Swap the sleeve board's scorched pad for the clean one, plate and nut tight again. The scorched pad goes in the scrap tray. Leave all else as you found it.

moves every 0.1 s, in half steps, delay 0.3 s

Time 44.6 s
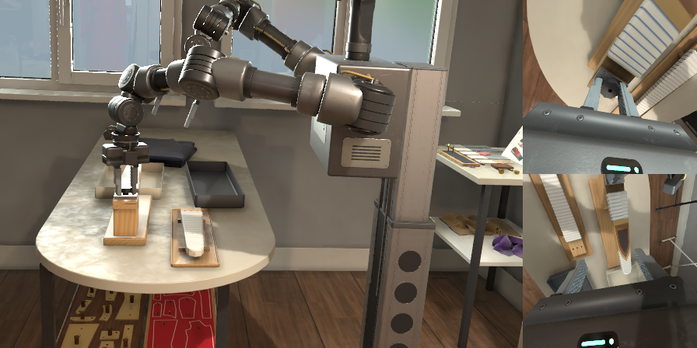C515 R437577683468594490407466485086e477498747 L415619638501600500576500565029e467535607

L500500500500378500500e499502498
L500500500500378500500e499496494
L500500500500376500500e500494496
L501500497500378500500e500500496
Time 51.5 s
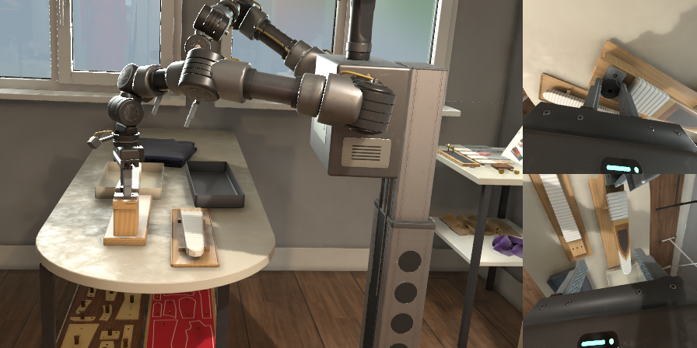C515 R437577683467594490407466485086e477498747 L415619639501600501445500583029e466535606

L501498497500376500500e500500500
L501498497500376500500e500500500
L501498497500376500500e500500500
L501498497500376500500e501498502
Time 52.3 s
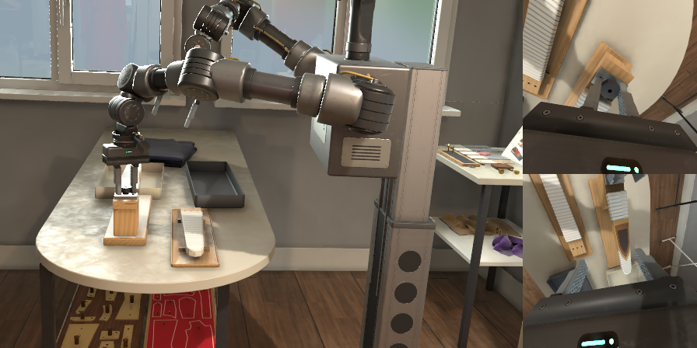C515 R437577683468594490407466485086e477498747 L415619639500600501418500442029e466535605

L502498499500422500500
hold
L502500499
L502500499500508500500
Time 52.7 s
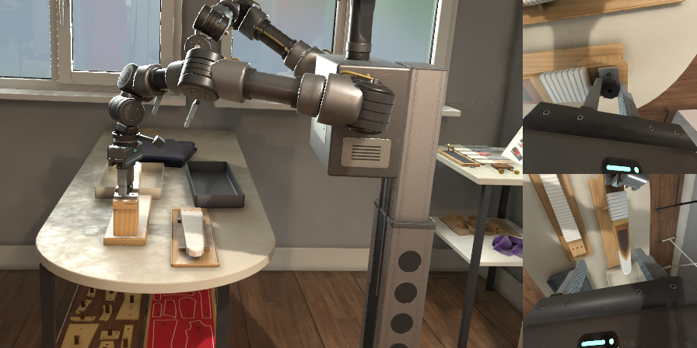C515 R437577683468594490407466485086e477498747 L415619639499600500497500400029e466536606

L500500500500548500500e502484499
L500500500500594500500
L501500502500620500500
L501500502500626500500
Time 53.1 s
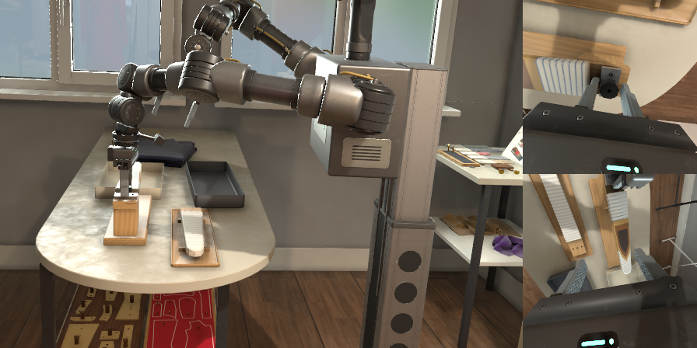C515 R437577683467594490407466485086e477498747 L415618638499600500499500400039e466535605

L500498500500626500500
L502500499500628500500e503484501
L500498500500626500500e501496502
L500500500500626500500e500500500
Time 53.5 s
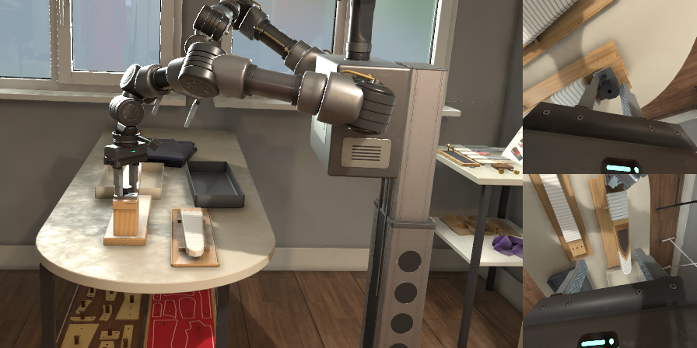C515 R437577683467594490407466485086e477498747 L415619638499600500435500424039e467532605

L500500500500624500500e500500500
L500500500500626500500e500502504
L500500500500626500500e500502500
L500500500500626500500e500502500
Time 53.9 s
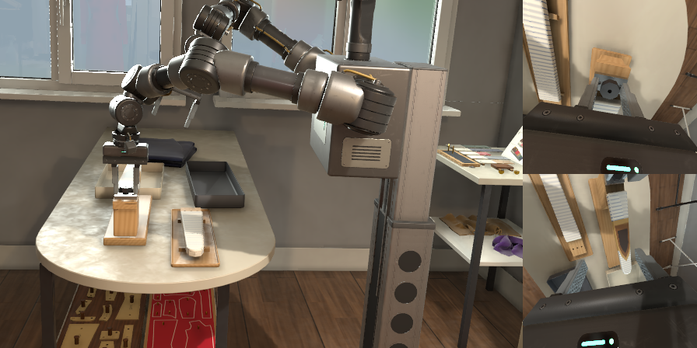C515 R437577683467594490407466485086e477497747 L415619638500600501401500512039e467530606

L502500499500626500500e500500500
L502500499500626500500e500502500
L500500500500628500500e500502500
L500500500500626500500e500500500
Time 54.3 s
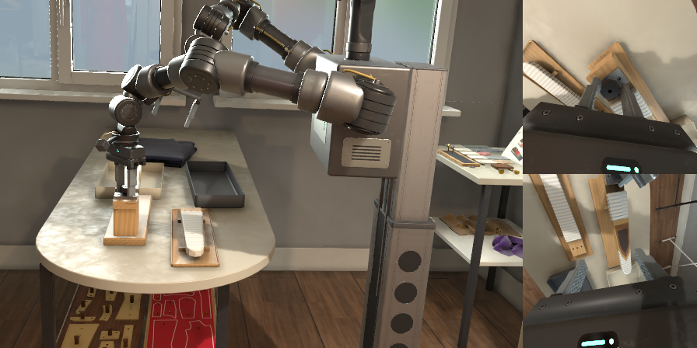C515 R437577683468594490407466485086e477497747 L415619638500600501436500577039e467530606

L500498500500626500500e501498502
L500498500500626500500e500500500
L500500500500626500500e500500500
L500500500500626500500e500500500
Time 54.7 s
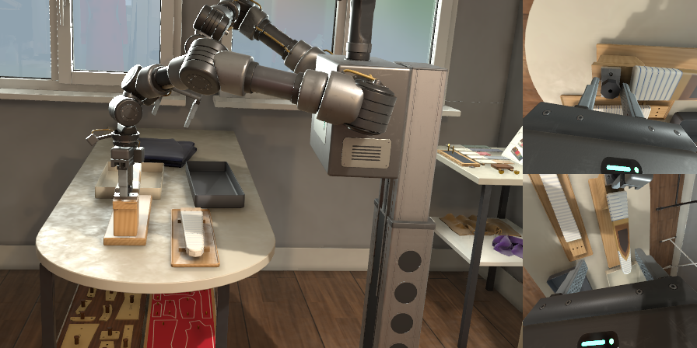C515 R437577683467594490407466485086e477497747 L416619638501600500527500596039e467530607

L500500500500628500500e500502500
L500498500500626500500e501496497
L500500500500626500500e500498496
L500500500500626500500
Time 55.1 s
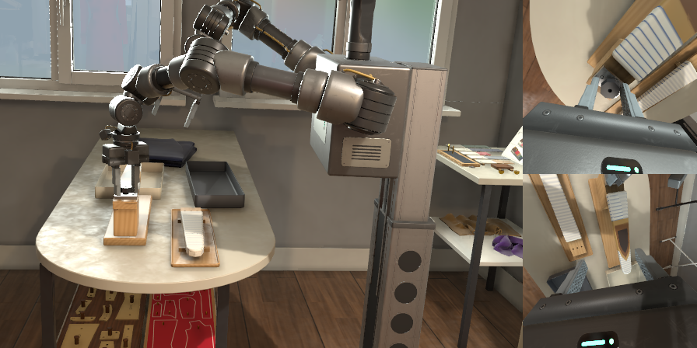C515 R437577683468594490407466485086e477498747 L416619638500600499591500541039e467530607

L500500500500626500500
L500498500500618500480
L502498499500576500500
L502500499500532500500
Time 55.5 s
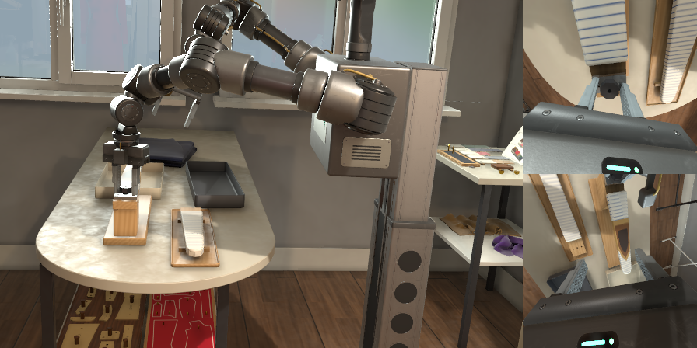C515 R437577683467594490407466485086e477497747 L415619638500600499590500457039e468528607

L500500500
hold
hold
hold
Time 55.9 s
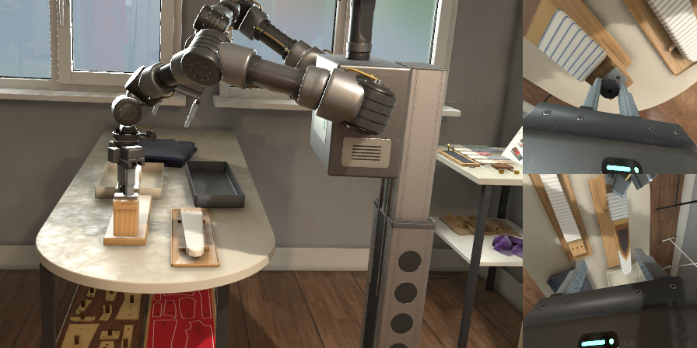C515 R437577683467594490407466485086e477497747 L415618638499600500562500421029e468525607

hold
L500500500500452500500
L500500500500404500500
L500500500500378500500
L500500500500374500500
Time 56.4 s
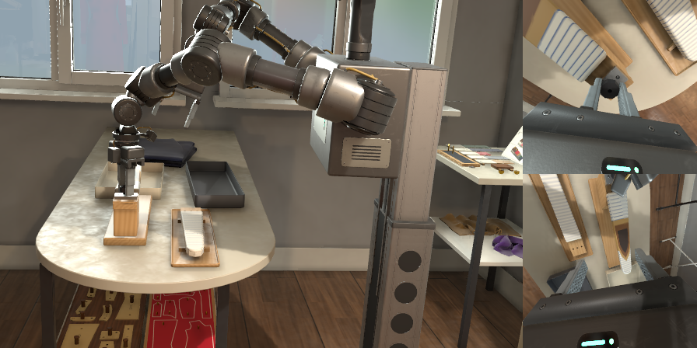C515 R437577683467594490407466485086e477497747 L415618638499600500570500428029e468526607

L500500500500374500500
L500500500500376500500
L502500499500376500500
L502500499500374500500e497514495
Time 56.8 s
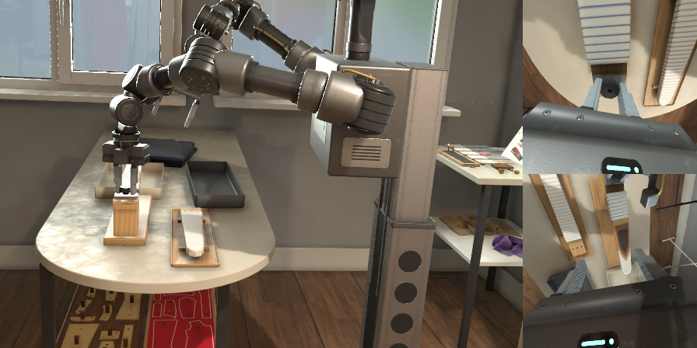C515 R437577683467594490407466485086e477497747 L415618638500600499600500505029e467531607

L502500499500376500500e498504492
L500500500501374502500e500498496
L500500500501374502500e499502494
L500500500500376500500e499498494
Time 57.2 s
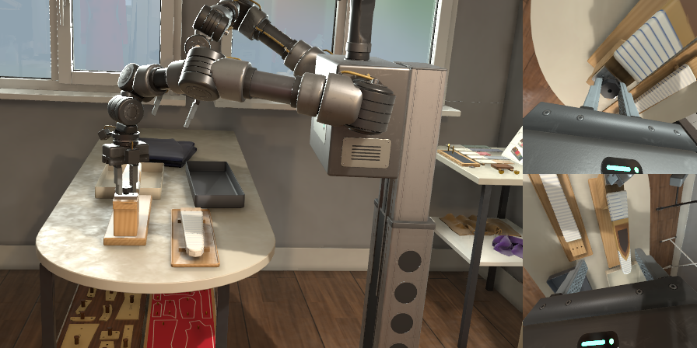C515 R437577683468594490407466485086e477498747 L415618638501600500562500579029e467535607

L500500500500374500500e499498494
L500500500500374500500e499498494
R500500500 L500500500500374500500e500502500
L500500500500376500500e500502500
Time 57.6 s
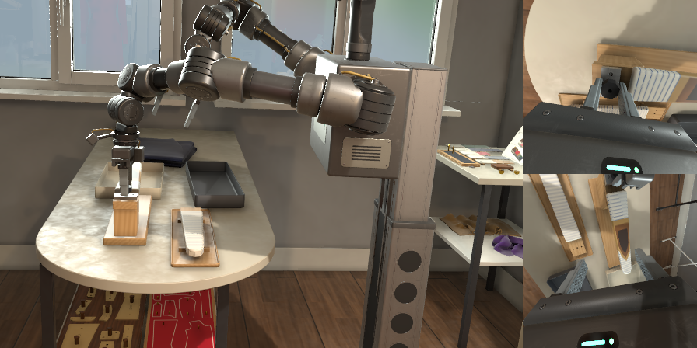C515 R437577683467594490407466485086e477498747 L415618638500600500492500600029e467535606

L500500500500376500500e500502500
L500500500500376500500e500500500
L500500500500374500500e500500500
L500500500500374500500e500500500
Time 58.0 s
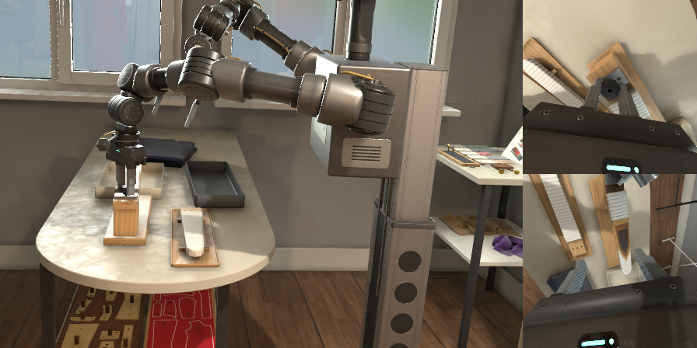C515 R437577683467594490407466485086e477498747 L415618638500600501413500549029e466535606

L500500500500374500500e500502500
L500500500500376500500e501496502
L500500500500374500500e501496502
L500500500500374500500e500498500
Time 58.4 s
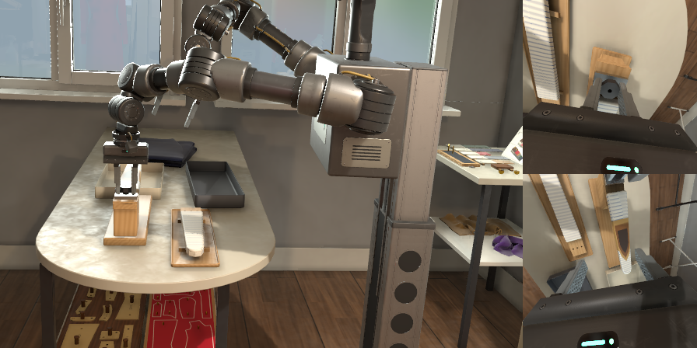C515 R437577683467594490407466485086e477498747 L415618638500600500406500466029e466535606

L500500500500374500500e499504498
L500500500500382500510e500504504
L500500500500422500500
L500500500500466500500
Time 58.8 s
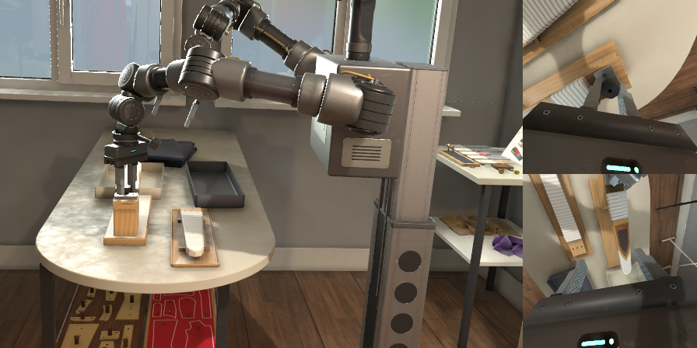C515 R437577683467594490407466485086e477497747 L415618638499600500464500407029e466534606

hold
L501500497500508500500
L502500499500548500500
L500500500500592500500
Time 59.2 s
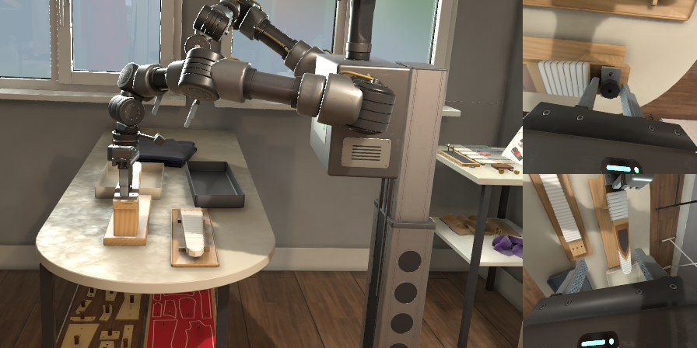C515 R437577683467594490407466485086e477497747 L415618638500600500498500400039e466535606

L500500500500618500500
L500498500500624500500
L500498500500624500500
L500500500500622500500e503486501
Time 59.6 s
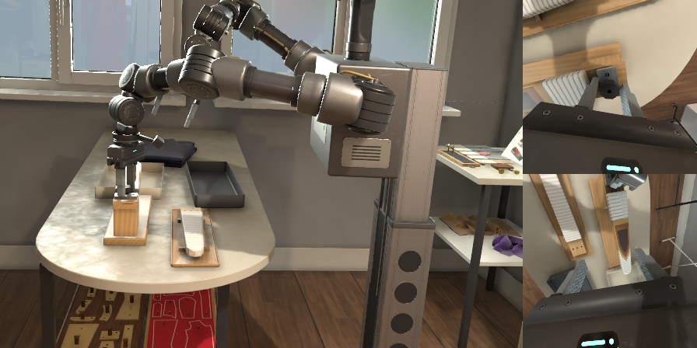C515 R437577683468594490407466485086e477497747 L415618638500600500450500414039e467533606

L500500500500624500500e500500500
L500500500500624500500
L500500500500624500500e500500500
L502500499500622500500e500500500
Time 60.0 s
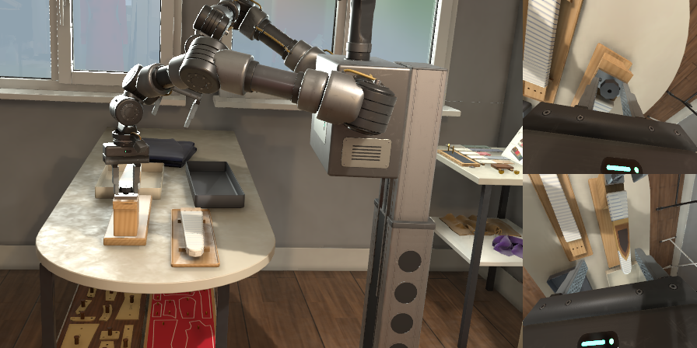C515 R437577683467594490407466485086e477498747 L415618638500600500402500481039e467530606

L500498500500624500500e499506498
L500498500500624500500
L500500500500624500500e500500500
L502500499500624500500e499504498
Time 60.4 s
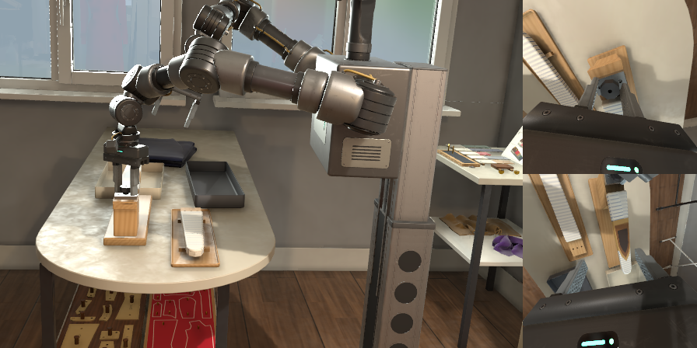C515 R437577683467594490407466485086e477498747 L415618638500600500421500561039e467530606

L500500500500624500500e500502500
L500500500500624500500e500502500
L500500500500624500500e500502504
L500500500500622500500e500500500
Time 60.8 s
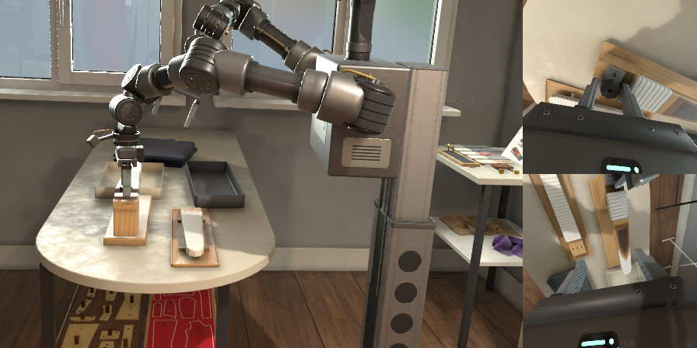C515 R437577683467594490407466485086e477498747 L415618638500600500494500600039e467530606

L500500500500624500500e501498502
L500500500500624500500e500500500
L502500499500624500500e500500500
L500500500500624500500e500500500
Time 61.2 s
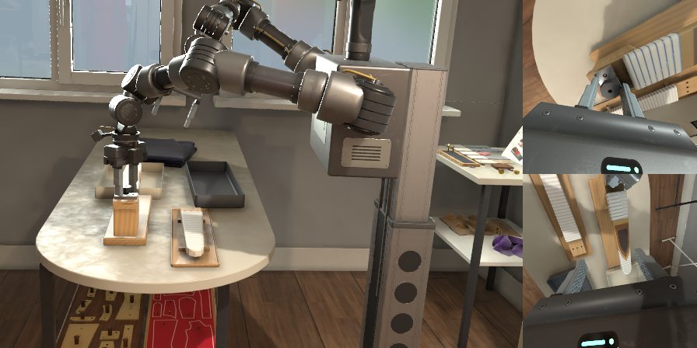C515 R437577683467594490407466485086e477498747 L415618638500600500571500570039e467530607

L500500500500624500500e500500500
L500498500500624500500
L500498500500624500500
L500498500500616500480
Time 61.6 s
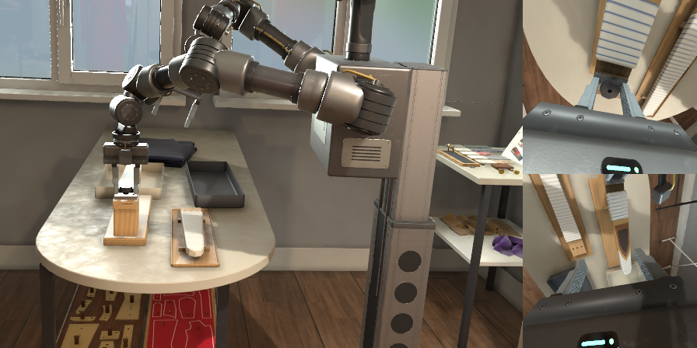C515 R437577683467594490407466485086e477498747 L415618638500600500600500493039e467530607

L502500499500576500500
L502500499500532500500
hold
hold
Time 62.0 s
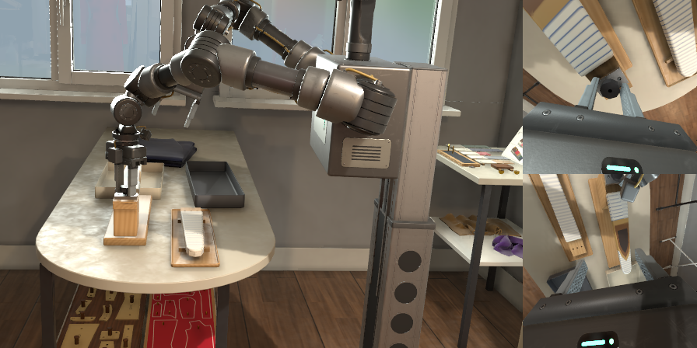C515 R437577683467594490407466485086e477498747 L415618638500600500569500427030e468525607

hold
L500500500500452500500
L500500500500406500500
L500500500500380500500e491536493
L500500500500378500500
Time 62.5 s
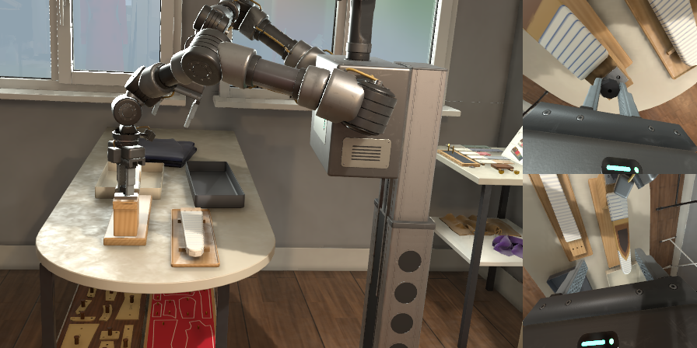C515 R437577683468594490407466485086e477498747 L415618638500600500569500427030e468526607

L500500500500376500500
L500500500500376500500
L500500500501376502500e497518495
L500500500501376502500e499504494
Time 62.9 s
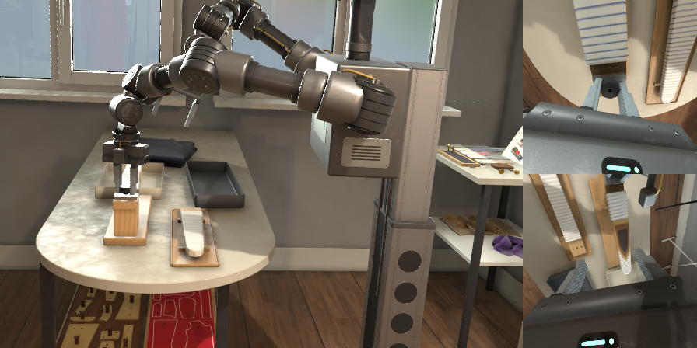C515 R437577683468594490407466485086e477497747 L415618638500600499600500499030e467532607

L500500500500376500500
L500500500500376500500e500500500
L500500500500376500500e499498494
L500500500500376500500e500494496
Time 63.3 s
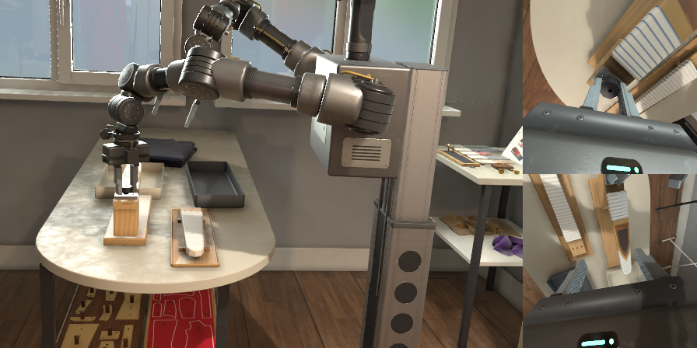C515 R437577683467594490407466485086e477498747 L416618638500600500567500575030e467535607

L500500500500376500500e500500500
L500500500500376500500e500502500
L500500500500376500500e500502500
L499500498500376500500e499500494
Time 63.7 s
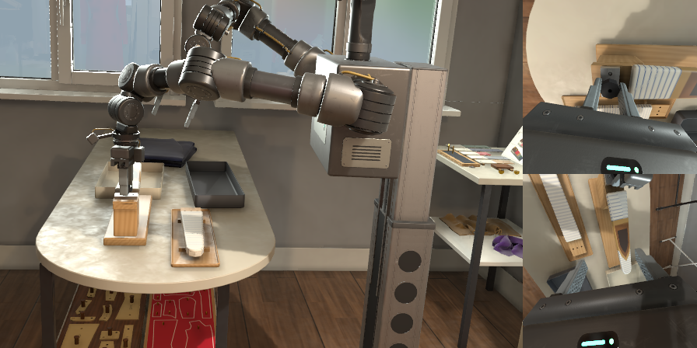C515 R437577683467594490407466485086e477497747 L416618638501600500488500599029e467534606

L499500498500376500500e500496496
L499500498500376500500
L499500498500376500500e500500500
L499500498500376500500e501496502
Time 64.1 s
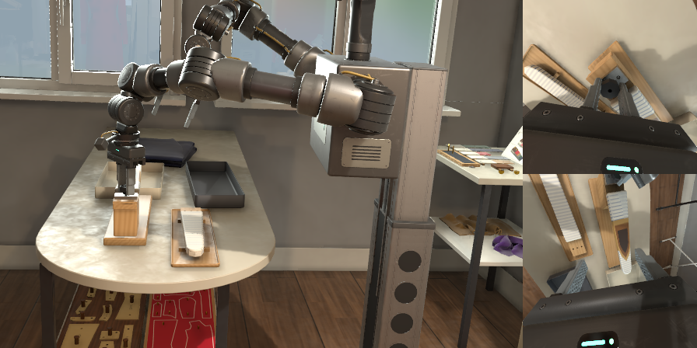C515 R437577683467594490407466485086e477497747 L416618639500600501417500556029e466534606

L501500497500376500500e501496502
L501500497500376500500e501498502
L501500497500376500500e501496502
L502500499500378500500e500502500
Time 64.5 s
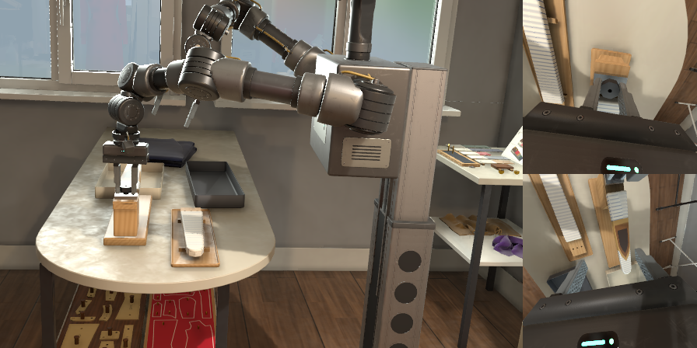C515 R437577683467594490407466485086e477498747 L415618639500600501403500475029e466534605

L502500499500376500500e500504504
L502500499500384500510e500504504
L502500499500424500500
L502500499500468500500
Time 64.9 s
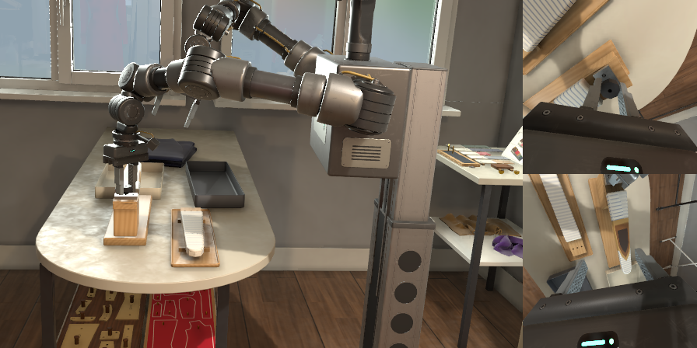C515 R437577683467594490407466485086e477498747 L415618639499600500446500416029e466534605

hold
L500500500500508500500
L500500500500546500500
L500498500500590500500e504474502
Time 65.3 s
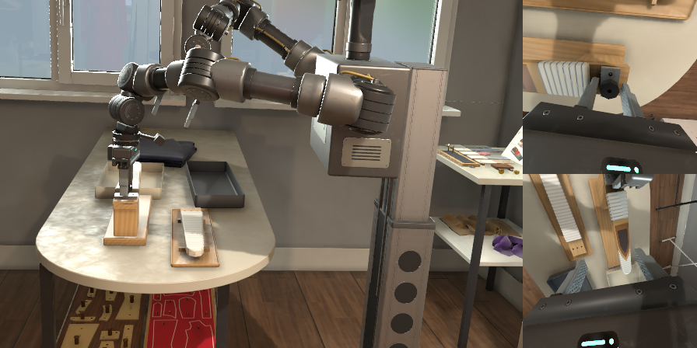C515 R437577683467594490407466485086e477497747 L415618638499600500498500400039e466535605

L500498500500614500500
L500498500500620500500
L501500502500622500500e502492499
L500500500500622500500
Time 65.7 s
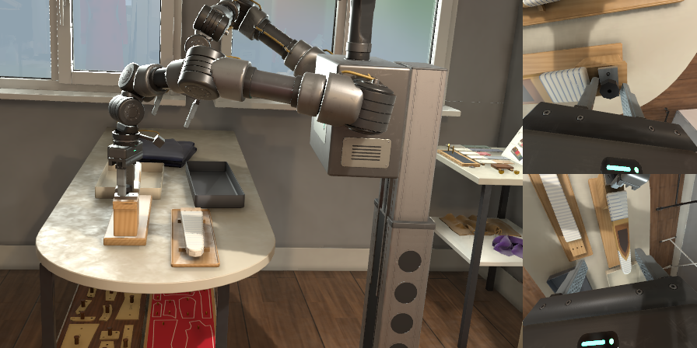C515 R437577683468594490407466485086e477497747 L415618638500600500460500409039e467531605

L502502499500622500500e500498500
L500500500500622500500e501496502
L500498500500620500500e499506498
L500498500500620500500
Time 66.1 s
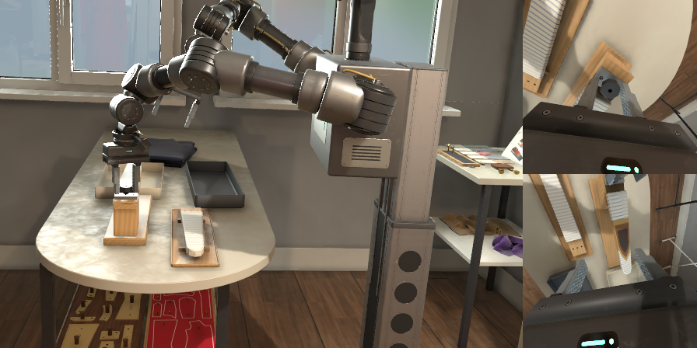C515 R437577683468594490407466485086e477497747 L415618638500600500405500468039e467529606

L500500500500620500500e501498502
L500500500500622500500e501498502
L500500500500620500500e499504498
L502498499500620500500e499504498
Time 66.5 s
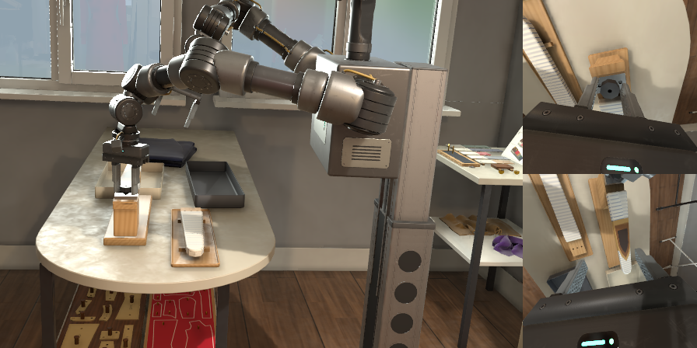C515 R437577683467594490407466485086e477498747 L415618638500600501413500549039e467529606

L502500499500620500500e500502500
L500500500500620500500e500502500
L500500500500622500500e500500500
L500500500500622500500e500500500
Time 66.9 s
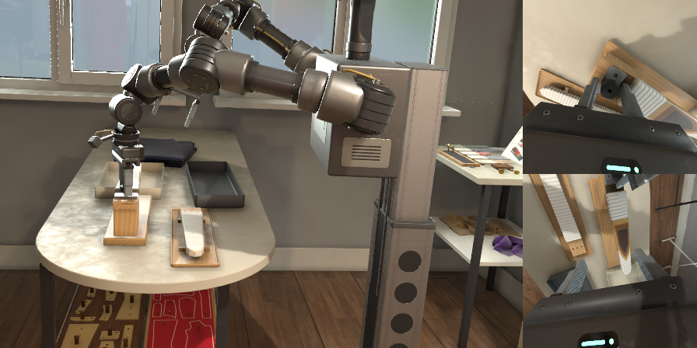C515 R437577683467594490407466485086e477498747 L416618638501600500477500597039e467530606

L500500500500620500500e501498502
L500500500500620500500e501498502
L500500500500620500500e500500500
L500500500500622500500e500500500
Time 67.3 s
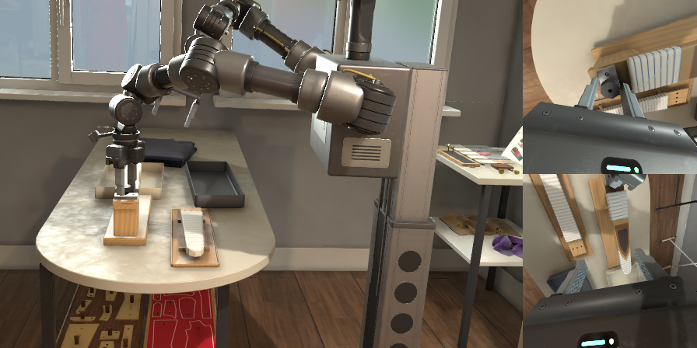C515 R437577683467594490407466485086e477498747 L416618638501600500557500582039e467530607

L500500500500622500500e500500500
L500500500500614500480
L500498500500574500500e501494502
L500498500500532500500
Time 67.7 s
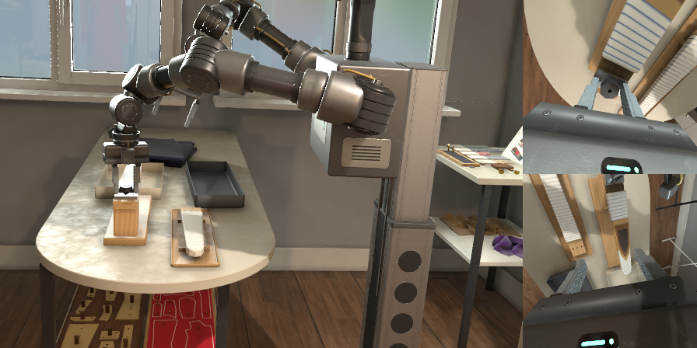C515 R437577683467594490407466485086e477497747 L415618638500600500597500525039e467530607

L502500499
hold
hold
L500500500500452500500
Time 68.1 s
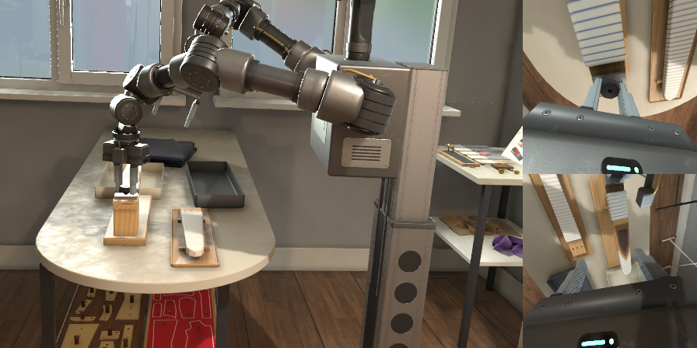C515 R437577683467594490407466485086e477497747 L415618638500600499595500470029e468529607

L500500500500404500500
L500500500500376500500
L500500500500374500500
L500500500500374500500e496518498
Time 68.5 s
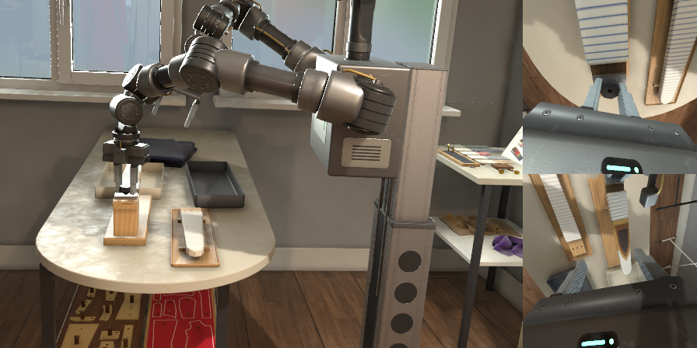C515 R437577683468594490407466485086e477498747 L415618638500600499600500500029e467531607

L500500500500374500500e498508497
L500500500500376500500e499498494
L500500500500376500500e499500494
L500500500500374500500e499500494
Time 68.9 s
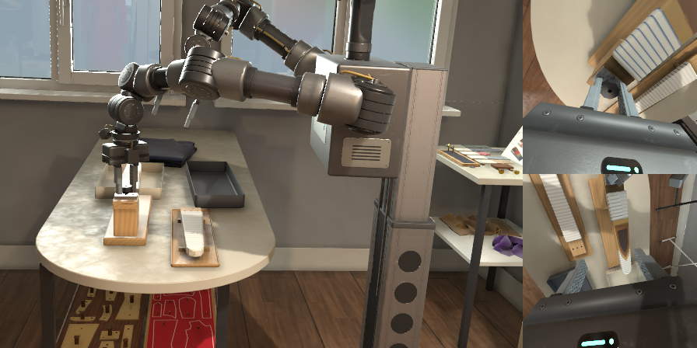C515 R437577683467594490407466485086e477497747 L415618638501600500564500577029e467534607

L500500500500374500500e499500494
L500500500500374500500e499500494
L500500500500374500500e499500494
L500500500500372500500e500496496
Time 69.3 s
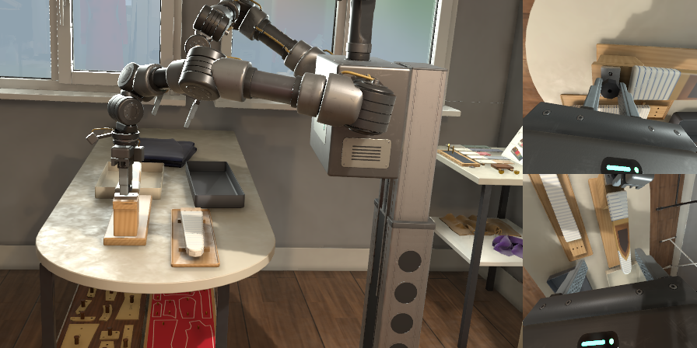C515 R437577683467594490407466485086e477498747 L415618638501600500484500599029e467534606

L500500500500374500500
L500500500500374500500e500500500
L500500500498374501500e500498500
L500500500498374501500e500498500
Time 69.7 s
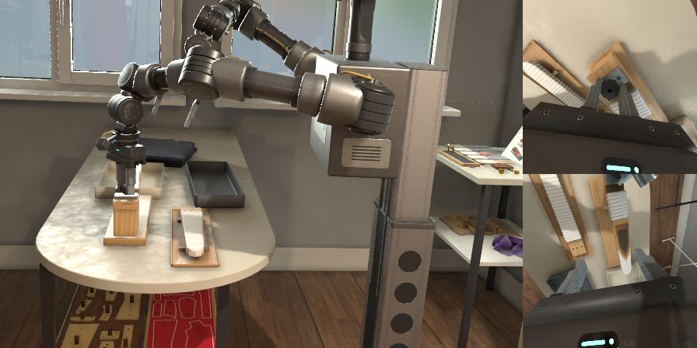C515 R437577683467594490407466485086e477498747 L415618638500600501414500552029e466534606

L500500500500374500500e500500500
L500500500500374500500e501496502
L500500500500374500500e500500500
L500500500500374500500e500502500
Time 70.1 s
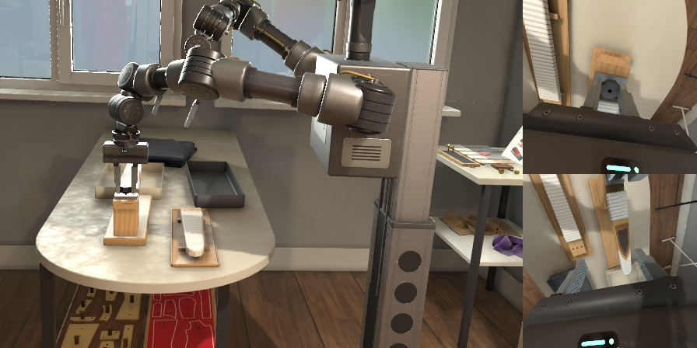C515 R437577683467594490407466485086e477497747 L415618638500600501405500468029e466534606

L499500498500382500500e500500500
L502500499500422500500
L502500499500466500500
hold
